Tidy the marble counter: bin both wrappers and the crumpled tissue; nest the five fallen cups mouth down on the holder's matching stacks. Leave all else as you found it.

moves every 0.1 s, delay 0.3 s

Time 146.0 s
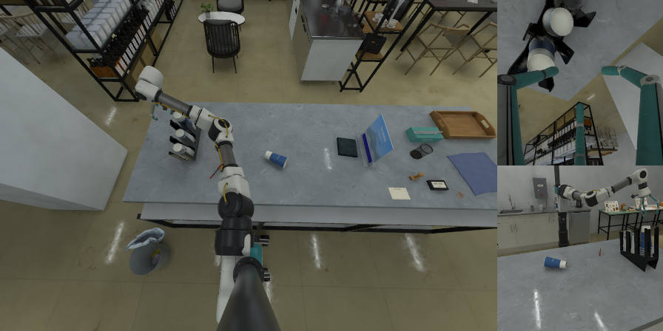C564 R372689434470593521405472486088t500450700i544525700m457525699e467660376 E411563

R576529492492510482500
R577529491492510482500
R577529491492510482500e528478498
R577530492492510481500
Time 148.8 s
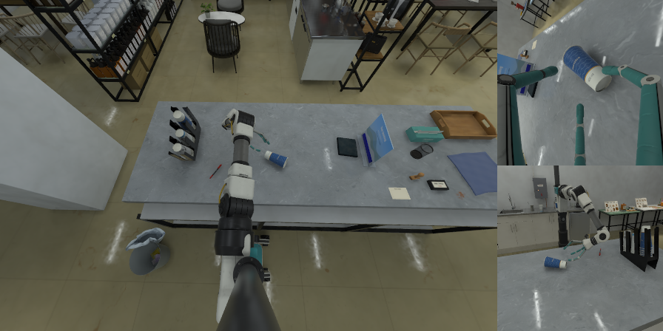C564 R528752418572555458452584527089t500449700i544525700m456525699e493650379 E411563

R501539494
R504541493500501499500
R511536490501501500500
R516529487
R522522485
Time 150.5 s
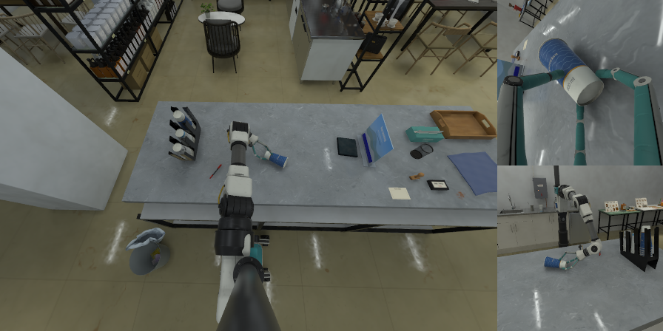C564 R538775411572554457454584528065t500461700i533519700m466520700e488666378 E411563

R500469498t500509499i488494497m514492497
R501454498
R501446498t500505499i487495497
R501446498i486496497m513496497
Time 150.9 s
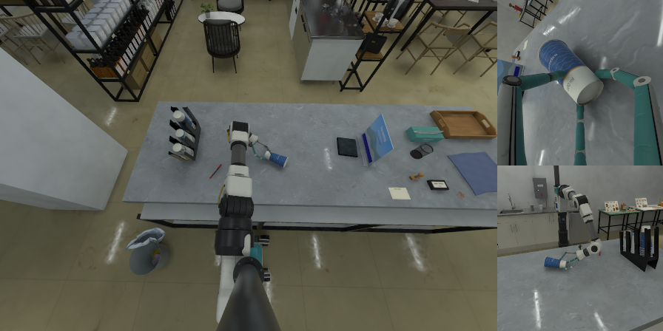C564 R538774411572554457454584528061t500464699i532518700m467519699e488665378 E411563

R500450498i486497498m514497498e515469498
R500462498t500502500i486498498m514498498
R500473498
R501486498
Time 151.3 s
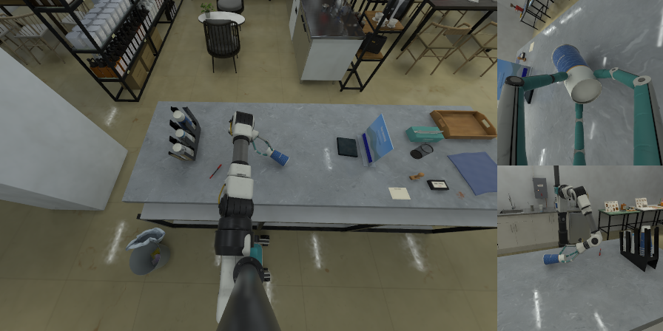C564 R538758411572554457453584528055t500468698i531516699m468516699e493649379 E411563

Rt500501500
Rm514497497
hold
R500498498
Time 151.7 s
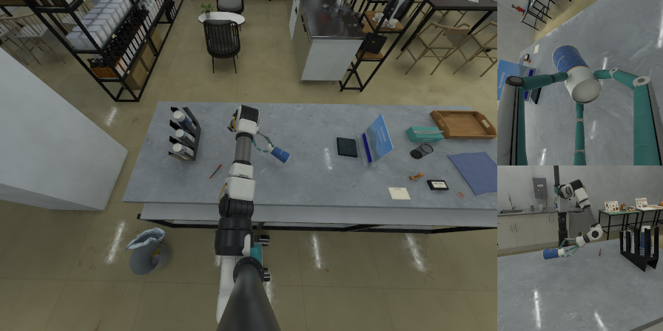C564 R538748411572554457453584528054t500469698i530517699m469517699e498641377 E411563

Ri487498497
hold
R499498498i487498497
R499498499t499500500m513498498
hold
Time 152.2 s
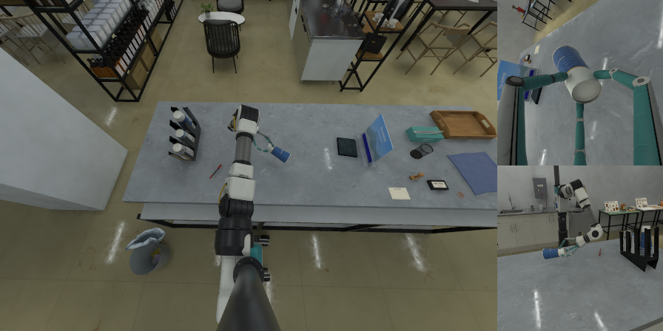C564 R538748411572554457454584528053t500469698i530516699m470517699e498641377 E411563

Rm514498497
Rt500503499i492496498m508495498
hold
hold
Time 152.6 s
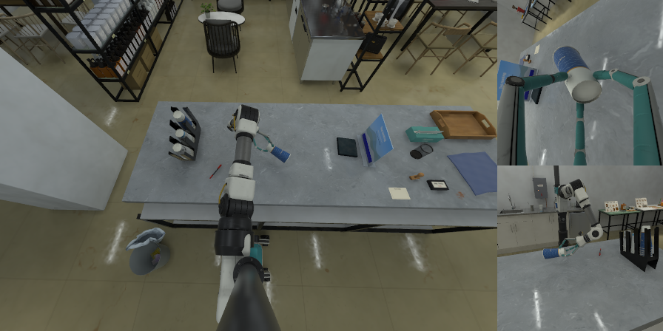C564 R537748411572554457454584528053t500469698i529516698m471517699e498641377 E411563

R487489500503499504500m509497499
R474478502505497508500
R457463505509495513500
R447455506511494517500i491497499m510498498
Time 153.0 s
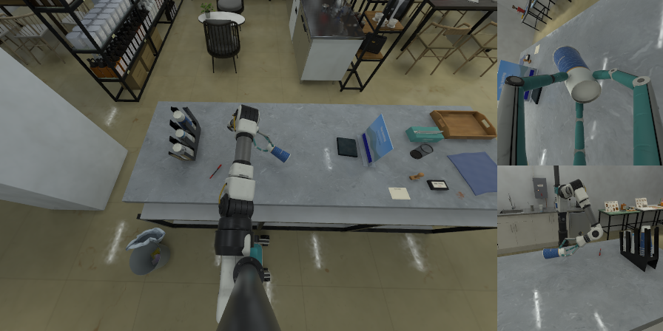C564 R537748411572554457454584528052t500469698i529515698m470516698e498641377 E411563

R439449508512494519500
R436447509513494521500
R435446509513493521500m509497498
R436446510513493521500
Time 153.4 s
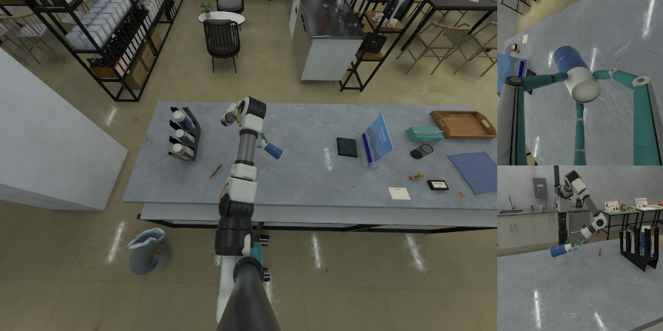C564 R522737414565569467440573533052t500469698i529515698m471517699e503627373 E411563

R436447509513493521500
R436448510512493521500i490498498
R436448509512493521500
R436448510513493521500
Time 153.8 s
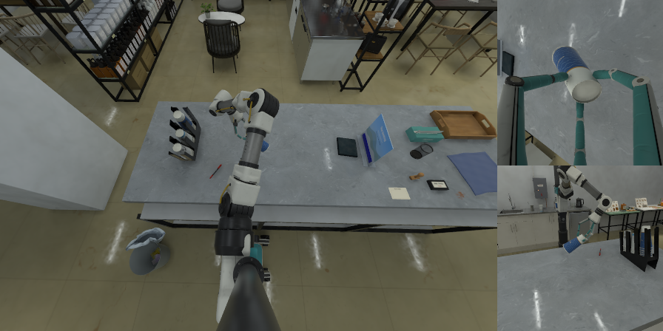C564 R499721419548586484422550536052t500469698i529515699m471517699e512612366 E411563

R436449509513493521500t500502500
R436449510513493522500
R437450509513493522500m510497498
R437450510513493522500
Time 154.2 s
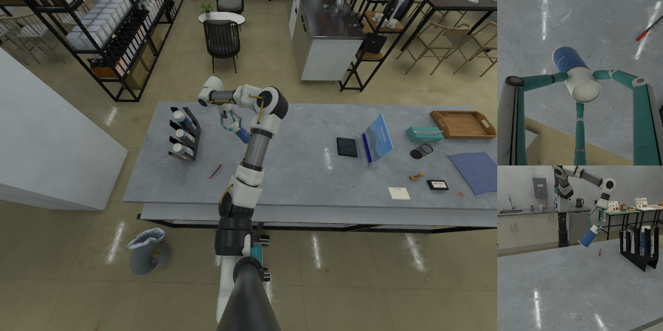C564 R476704424526596501410524535052t500469698i529516699m471517699e519606360 E411563

R437450510513493521500m510498498
R437451510513493521500
R435453509513493521500
R433455509512493520500e491508509
